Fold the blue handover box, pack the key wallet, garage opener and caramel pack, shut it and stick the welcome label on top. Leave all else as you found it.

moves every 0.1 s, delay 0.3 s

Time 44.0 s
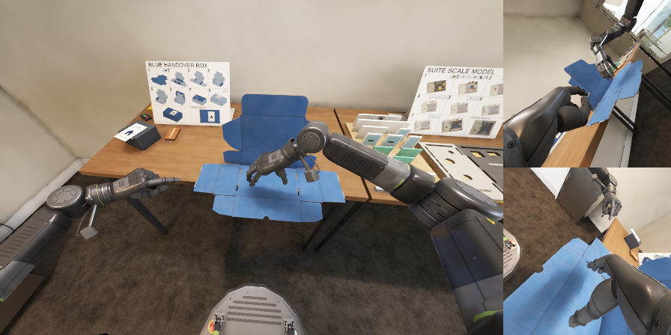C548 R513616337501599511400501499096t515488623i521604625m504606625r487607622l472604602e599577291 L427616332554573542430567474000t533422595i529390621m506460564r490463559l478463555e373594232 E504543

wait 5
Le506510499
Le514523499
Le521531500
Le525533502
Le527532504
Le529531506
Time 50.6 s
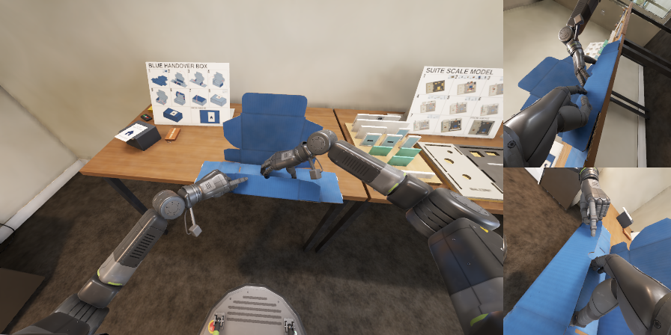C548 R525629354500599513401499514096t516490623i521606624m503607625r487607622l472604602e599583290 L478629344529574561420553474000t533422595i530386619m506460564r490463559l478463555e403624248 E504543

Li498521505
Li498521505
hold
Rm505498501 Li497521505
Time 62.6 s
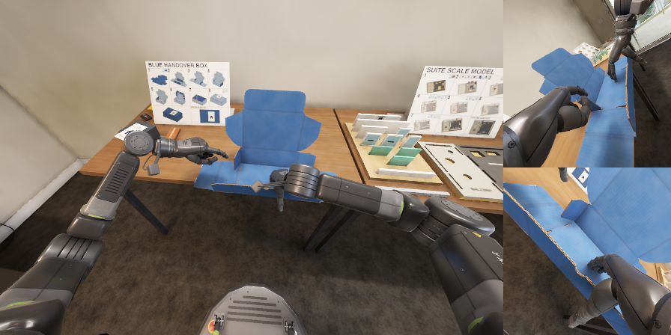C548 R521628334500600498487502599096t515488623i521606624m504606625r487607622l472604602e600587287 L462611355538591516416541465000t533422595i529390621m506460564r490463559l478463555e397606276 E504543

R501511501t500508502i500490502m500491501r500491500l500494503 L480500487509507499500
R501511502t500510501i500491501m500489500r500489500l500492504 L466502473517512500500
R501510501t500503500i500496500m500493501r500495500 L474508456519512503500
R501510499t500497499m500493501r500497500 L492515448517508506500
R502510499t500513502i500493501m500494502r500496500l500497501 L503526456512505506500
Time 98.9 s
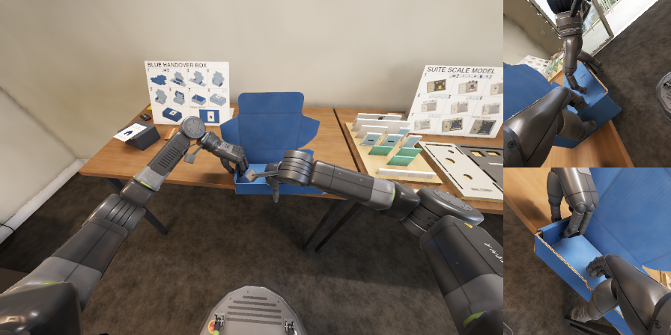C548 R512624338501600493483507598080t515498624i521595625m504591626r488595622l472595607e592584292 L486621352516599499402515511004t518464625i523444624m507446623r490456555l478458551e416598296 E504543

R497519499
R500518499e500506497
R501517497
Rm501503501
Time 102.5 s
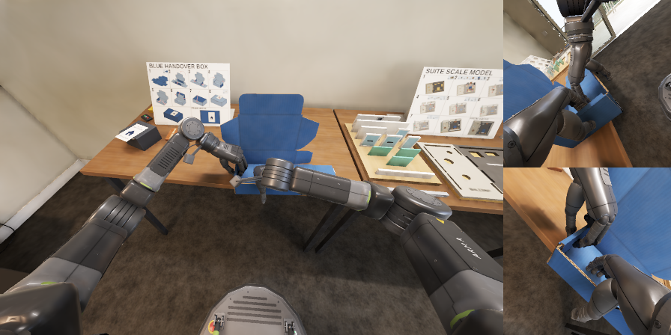C548 R507629340501600498483502599082t515498624i521595625m504596625r488595622l472595607e587588295 L485621353517599500402517510003t517464624i523445623m507446623r490456555l478458550e416599297 E504543

Rm502514501
hold
L502520499t503467484i498510495m498511494
L502523499t502471487i498508497m498509496
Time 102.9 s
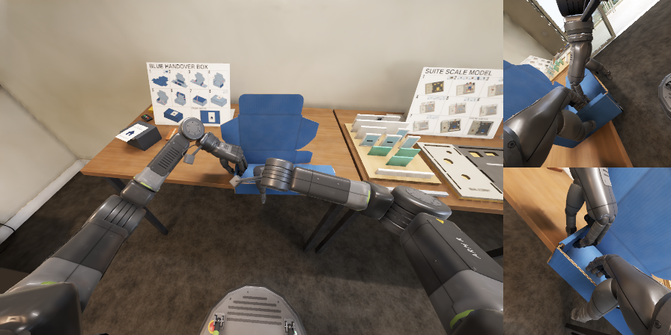C548 R507629340501600499483501599082t515498624i521595625m504596625r488595622l472595607e587588296 L485621354517599501402516510003t517464624i523445623m507446623r490456555l478458550e416599298 E504543

Rm502513502 L502525499t501474489i499507498m499508497
L503527499t501476490i499506498m500507497
L503528499t501477491m500506497
L502529499t501478492i499505498
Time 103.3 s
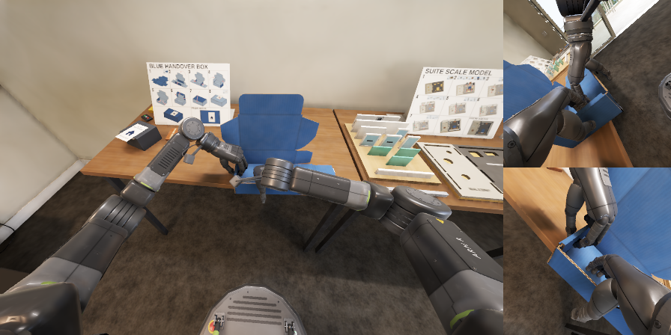C547 R507629341501600499483501599082t515498624i521595625m504596625r488595622l472595607e587588296 L485621354517599501402516511004t517464624i522444624m505446623r490456555l478458550e416599298 E504543

L502527499t500479492
Rm502512501 L502524499496500502500i500504498m500505497
L502521499t500479493m500505498
L502517499t500480493
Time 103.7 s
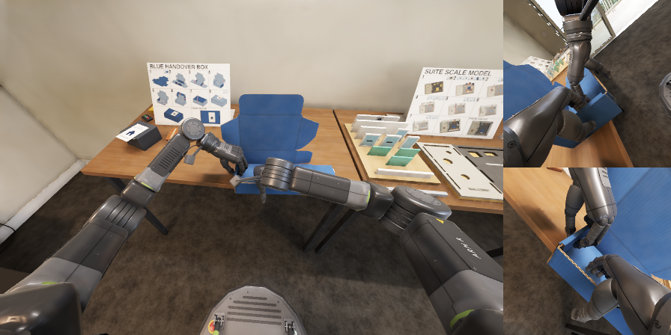C547 R507629341501600499483501599082t515498624i521595625m504596625r488595622l472595607e587588296 L486622354517599502402517511004t517465624i522445624m506446623r490456555l478458550e416599298 E504543

L502516499
Li499504499
hold
hold
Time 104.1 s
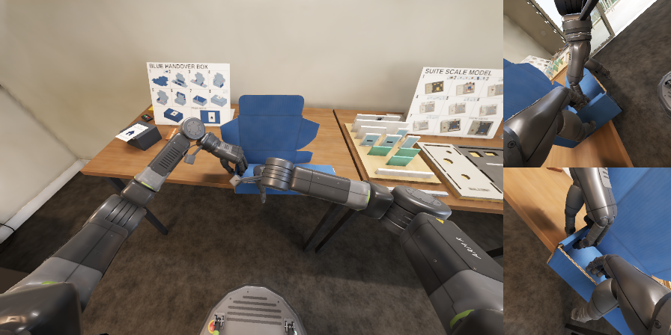C548 R507628341501600499483501599081t515498624i521595625m504595625r488595622l472595607e587588296 L485621354516599501402515511005t517464624i523444623m506445624r490456555l478458550e416599298 E504543

L503519499497500502500t500483494i500503499m500504498
L503522499497500504500t500485495i500502499m500503498
L503524499497500506500t500486496m500502499
L503526499497500506500t499487496i500501500
L503527499497500506500
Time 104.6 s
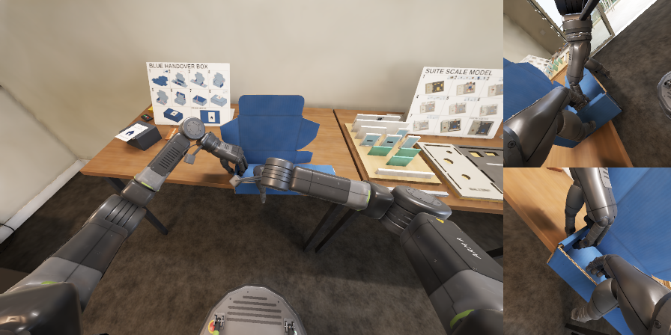C548 R507628340501600499483501599081t515498624i521595625m504595625r488595622l472595607e587588296 L485622354514599501402514511005t517464624i523444624m507445624r490456554l478458550e417599298 E504543

L502526499496500506500t499487496
L502521499496500506500t499488497m499501500
L502515499496500505500
L502509499496500504500
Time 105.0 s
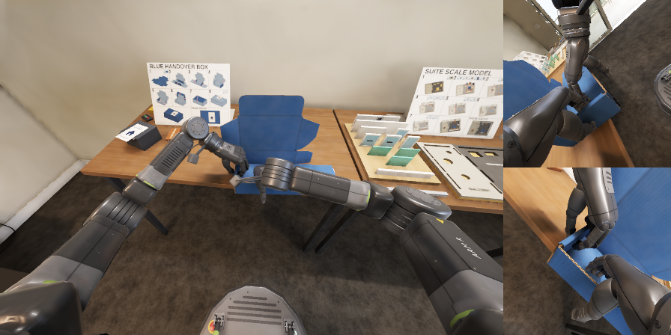C547 R507629341501600499483502599082t515498624i521595625m504596625r488595622l472595607e587588296 L486622354508600503401507511005t517465624i523444624m507445624r490457553l478458550e417598300 E504543

Rm502512502 L502503499496500503500
L502502499
hold
Rm502514501
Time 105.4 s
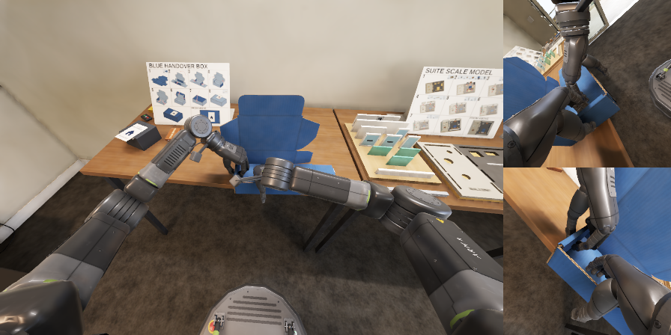C548 R507628340501600499483501599081t515498624i521595625m504594625r488595622l472595607e587587295 L485622353502600501401502510006t516465625i523444624m506445624r490457554l478458551e418596300 E504543

Rm502515501
hold
R502510497t500495500i500505500m502521500r500505500l500505498 L502502500
R501501495t500490499i500508500m502527498r500511500l500508496 L502501500
R501488494t500490499m502528497r500511500l500508496 L502500500t502489497
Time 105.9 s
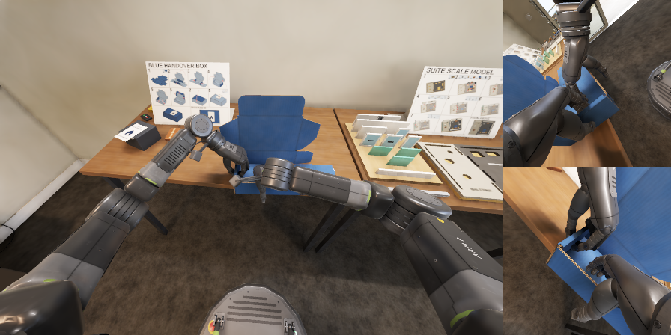C548 R507628340501600499483502599081t515498624i521595625m504594625r488595622l472595607e587587295 L485622352502600500401502510006t515465625i523443624m506445624r490456555l478458551e418596299 E504543

R500471495i500506499m501519496 L502499500
R501454494m499495500 L501498499t501490497m500503498
R502447493m498486502e501473510 Li499503499
R516455493502495501500m498485502 Lt500494498i499502499m500502499
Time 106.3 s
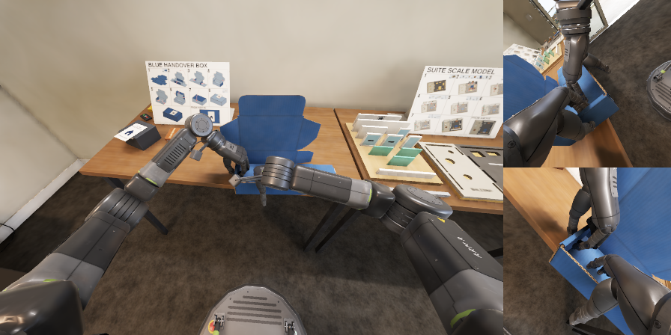C548 R507625337501600494483506598096t515489623i521603625m506621623r488606622l472603603e587585295 L486622351502600499401502510006t516464625i524442625m506444624r490456555l478458551e418596298 E504543

R538471495505489503500 Lr499501501l500500501
R557489496508483505500 L496500499500502500500
R566498496509481506500 L490500499500505500500r500501502
R568502497510480506500 L483500500500508500500
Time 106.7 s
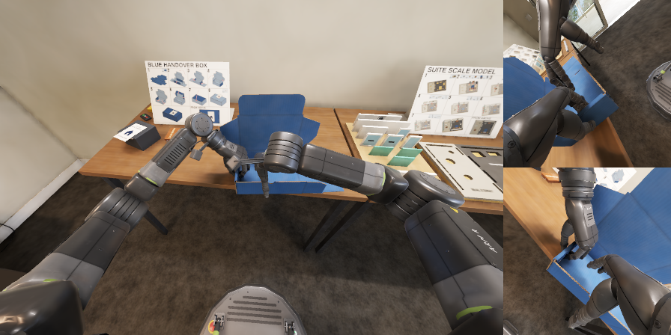C548 R511607335500600496478504598096t515487623i521604625m504608625r488607622l472604602e595577294 L486621351502600499401502510006t516464624i523442625m506444624r490457555l478458551e419596298 E504543

R566503497509480506500e561487429 L479500500500508501500
R564504497509480505500e549481431 L482500500500507500500
R562503498509482505500e537479437
R561503498509482505500
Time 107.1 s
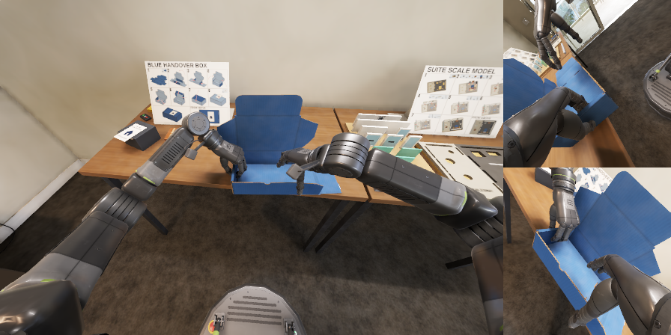C548 R539606334491599508451488586096t515487623i521604625m504607625r488607622l472604602e621575269 L480621351502600499402502519006t516463624i523441625m506443625r490458557l478458552e415594298 E504543

R558503499508483505500
R554503499508484505500
R536501500506489504500
hold
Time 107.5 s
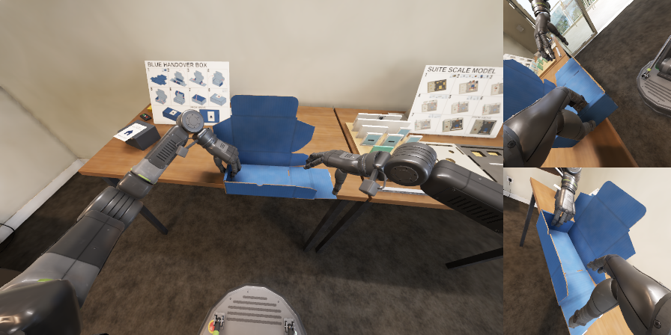C548 R560607334483597516434476572096t515487623i521604625m504607625r488607622l472604602e633567246 L478621351502600499403502522006t516464624i523441625m506444624r490458557l478458552e415594298 E504543

hold
hold
hold
L499499499
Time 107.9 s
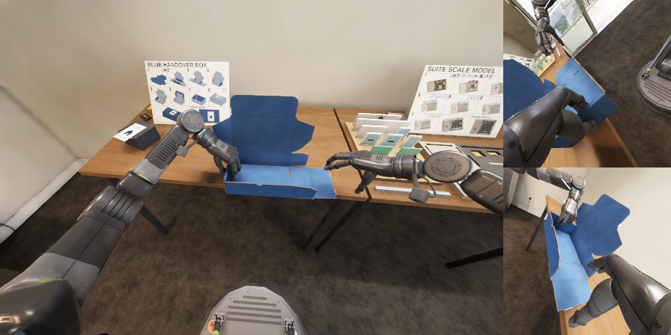C548 R572608334476595520427469561096t515487623i521604625m504607625r488607622l472604602e634566242 L477621352502600499403502522006t516464624i523441625m506444624r490458557l478458552e415594299 E504543

hold
R498499498 L497499499
R497499498
hold
hold
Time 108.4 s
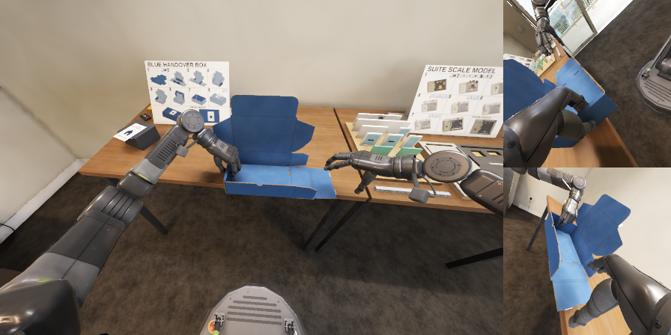C548 R572608334476595520427469561096t515487623i521604625m504607625r488607622l472604602e634566242 L477621351502600499403502522006t516464624i523441625m506444624r490458557l478458552e415594298 E504543

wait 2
Lt500496499
Lt500499500i500501500m500501500
Lt500501500i500499500m500499500
Lt500501500i500498500m500498500
Lt500502500i500497500m500497500
Lt500502500i500497500m500497500
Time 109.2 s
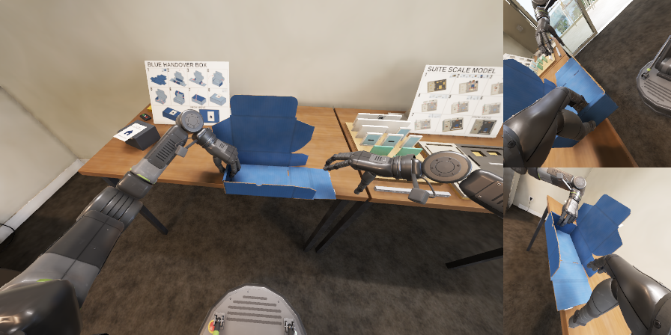C548 R571608334476595520427469561096t515487623i521604625m504607625r488607622l472604602e635566242 L477621351502600499403502522007t516465625i523441625m506443625r490458557l478458552e415594298 E504543

L499499499t500507499i500494500m500493500r500501501l500501501
Lt499509499i500491500m500491500r500500502l500500503
Lt499508500i500494501r500502506l501502505
Lm500495501r500501506l500500503
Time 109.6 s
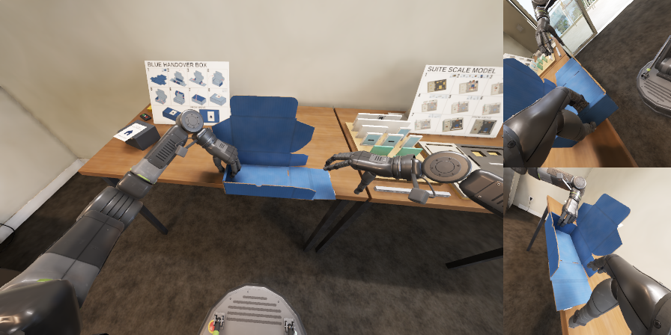C548 R571608334476595520427469561096t515487623i521604625m504607625r488607622l472604602e635566242 L477621351502600499403502522013t516467625i523438625m506440625r490458557l478458552e415594298 E504543

Ll501502504
L499499499r499499505
L499494499r500500505l501501503
L499480499r500500505
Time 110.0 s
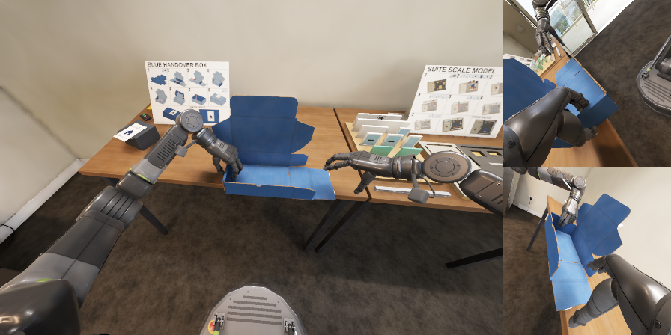C548 R571608334476595520427469561096t515487623i521604625m504607625r488607622l472604602e635566242 L477621352502600499403502522030t515476625i523431626m506431625r490460562l478460556e415594299 E504543

L500466499500499500500
L506459499502496501500r500501500
L514463499503492501500r500500499
L527473500506486500500e505492505
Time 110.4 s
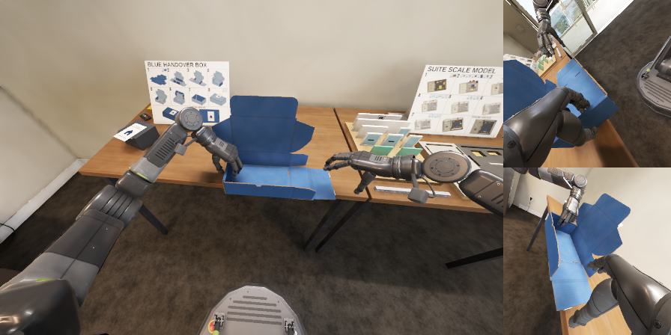C548 R571608334476595519427469561096t515487623i521604625m504607625r488607622l472604602e635566241 L477614351502600499402502522030t515476625i523431626m506431626r490460568l479461559e414591300 E504543

L533483501508482500500r500500499
L524491500506487500500
hold
L500499500
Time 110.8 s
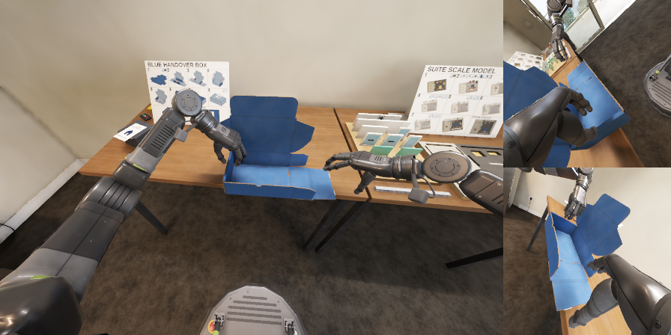C548 R571608334476595520427469561096t515487623i521604625m504607625r488607622l472604602e635566242 L486603352500600506400500505030t515476625i523431626m506431626r490460567l479461559e416588302 E504543

hold
hold
hold
Rt502502501i500503499
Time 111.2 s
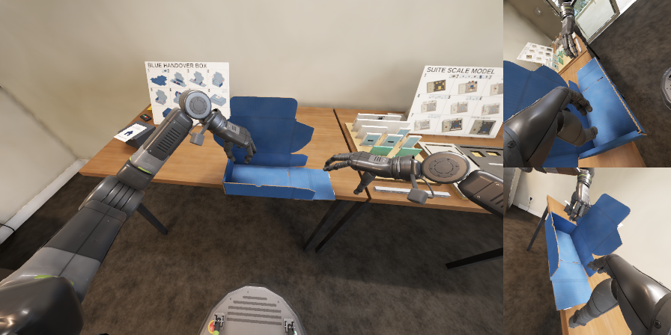C548 R571608334476595520427469561096t515487623i521604625m504607625r488607622l472604602e634566242 L489602353500600508400500500030t515476625i523431626m506431626r490460566l479461559e417588303 E504543

Rt527519503i501509496m500506500r500501499
Rt554548493i503525486m500518496r499511496l498503498
Rt557576473i504532479m500533488r497519492l494508495
Rt526589455i504529478m500534484r496532480l491514489
Rt492572458m500527482r496522485l490516485
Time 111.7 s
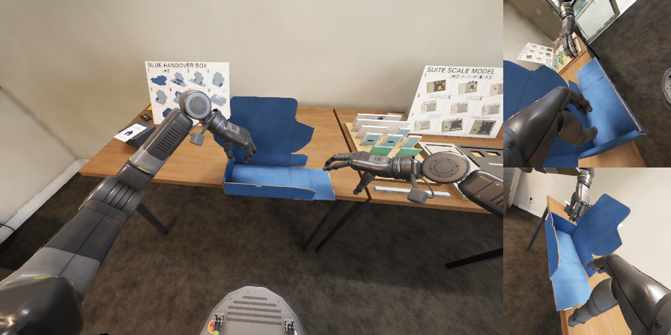C548 R571608334476595520427469561093t543505625i522612622m504614625r487610621l472605602e634566242 L489602353500600508400500500030t515476625i523431626m506431626r490460566l479461559e417588303 E504543

Rt479542475m501513489r498513489l493510490
Rt489513492i501503497l496506493
Rt495500504i502499500m500485511r500496504l498502497
Rt492491512i503489509m500430521r502464519l501484511
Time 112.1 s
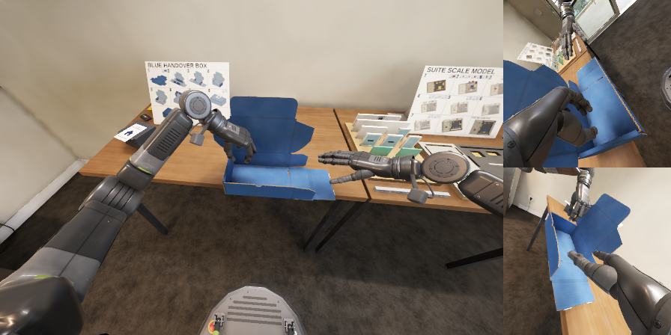C548 R571608334476595520427469561032t565597578i526638604m504650605r483639603l462619590e634566242 L489602353500600508400500500030t515476625i523431626m506431626r490460566l479461559e417588303 E504543

Rt483486516i503479515m501395489r505413505l509441515
Rt475484512i501476516m501412450r507404461l517419485
Rt480486507i500482510m502457441r506436440l515436456
Rt488492503r502481454l511474453
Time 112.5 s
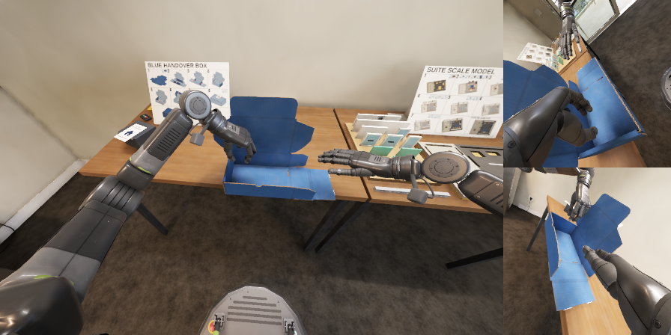C548 R571608334476595520427469561010t557595585i528632608m504607626r484619617l461611596e634566242 L489602353500600508400500500030t515476625i523431626m506431626r490460566l479461559e417588303 E504543

Rt496497499i500496501l503498475
Rt499498500m500500496r500501494
R500502505499500500500t500498501r500502496l500501498 L505505501502498500500
R502509519494500501500t500498501 L519519507504494500500
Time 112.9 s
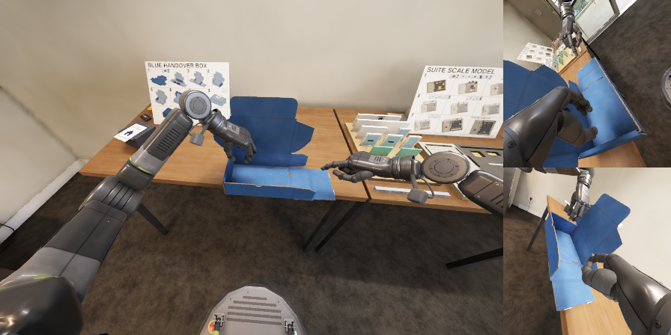C548 R571608334476595520427469561000t533580595i529611621m506540566r490536564l478536559e634566242 L489602353500600508400500500030t515476625i523431626m506431626r490460566l479461559e417588303 E504543

R504516533490499502500 L527535510505492500500
R505520540488499502500r500500499 L520545508504494500500
R504520540489500502500 L507547504
R503519539489500502500 L500543500
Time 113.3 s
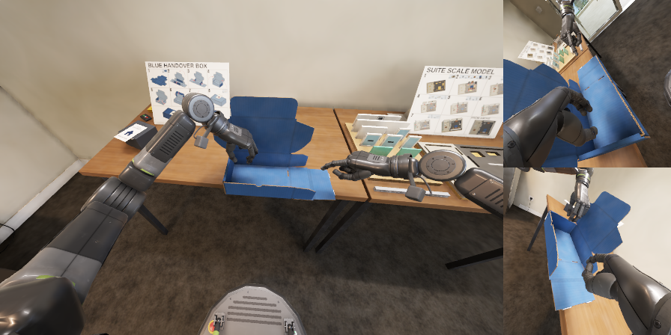C548 R572611339475596515428472563000t533578595i529610621m506540564r490538559l478537555e632570250 L494607355499599512400500495030t515476625i523431626m506431626r490460566l479461559e421592303 E504543

R503519538489500501500 L499536498
R504520538488499501500 L499527499
R504517533490499501500 L499518499
R502510520494500501500 L497515499
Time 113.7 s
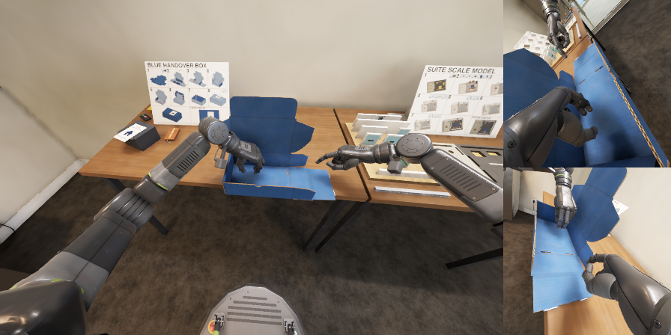C548 R574620356471596497428481566000t533578595i529610621m506540564r490537559l478537555e621577268 L497627356498599514400499491030t515476625i523431626m506431626r490460566l479461559e421599297 E504543

R501503508 Li501497501
Li501496501
Lt500499500i502495501
hold
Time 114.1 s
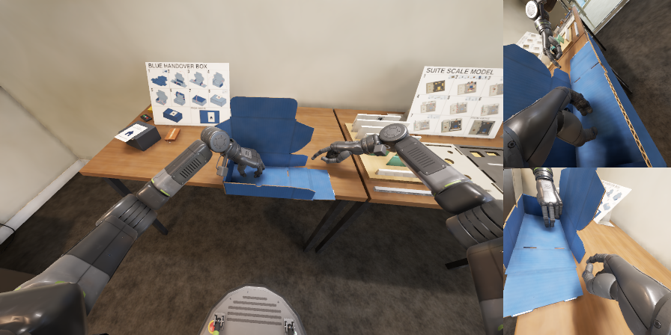C548 R575625365470594487427486567000t533578595i529610621m506540564r490537559l478537555e611579281 L498628357500599515400501491029t515476624i523434625m506431626r490460566l479461559e422600298 E504543

Li502494502
R499499501
R499499502 Li502494502
Li502493502
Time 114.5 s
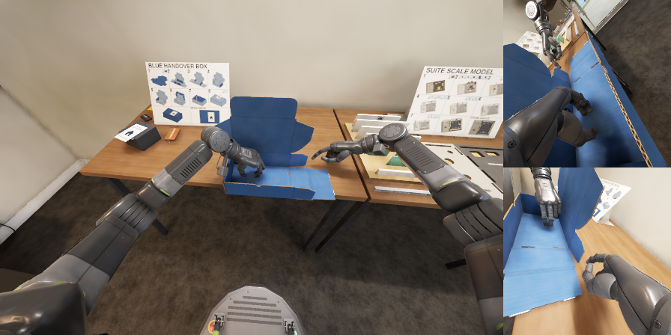C548 R576625365470595488428486568000t533578595i529610621m506540564r490537559l478537555e611579281 L498628357500599515400501491029t515476624i523433625m506431626r490460566l479461559e422600298 E504543

Lt499499500
R500499501 Li502492502
hold
R498499501 Li502491502
R487506503
R473514505 Li502490502
R471515496501500500500 Lt498499500
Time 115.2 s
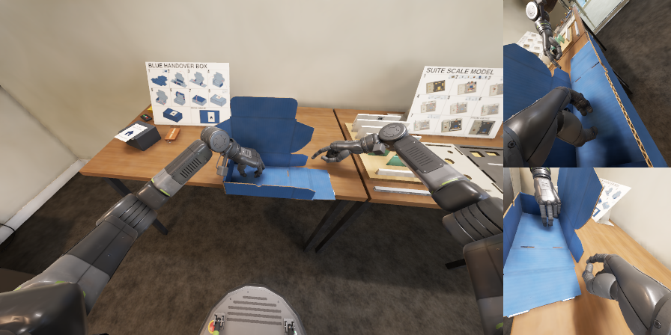C548 R576625366470595488428486568000t533578595i529610621m506540564r490537559l478537555e611579281 L498628357500599515400501491029t516476624i524433625m506431626r490460566l479461559e422600298 E504543

R480509484502500500500 Li502489502
R490503474503501501500
R492501470504501502500e525502470
R488502471505501503500 Li502489502
